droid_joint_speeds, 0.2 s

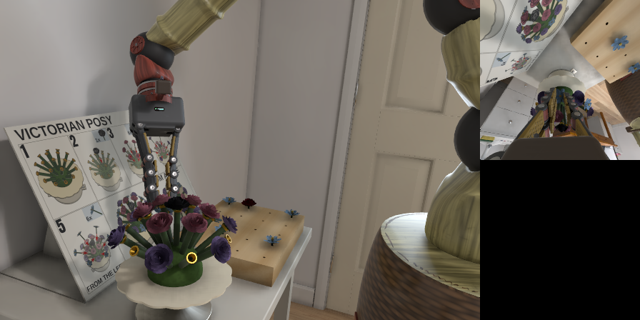R joints 8 23 20 89 28 70 36, 566 47 159, -25 48 -84, -86 -51 -3, 16. Torso joints 132. Base. Camera 368 641 390, 11 -96 -25, -99 -14 7

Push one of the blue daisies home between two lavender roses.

[0.05, -0.01, -0.05, -0.05, -0.04, 0.11, 0.01, 0.88, 0.000, 0.000, 0.000, 0.00]
